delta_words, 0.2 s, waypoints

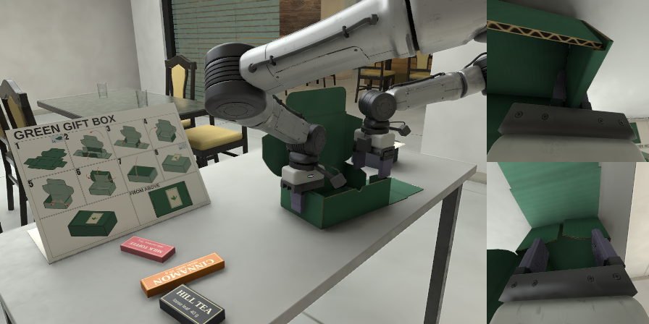R 336 372 974, -1 100 0, 53 0 -85, 75. L 129 422 859, -5 100 -3, -84 -6 -53, 10. Base. Camera 458, -1 33 94, 100 3 0

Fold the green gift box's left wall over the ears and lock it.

R right 1 down 12 tipaway 0 open 1 L left 2 down 2 near 1 tipnear 2 tipleft 3 close 4 B500500500
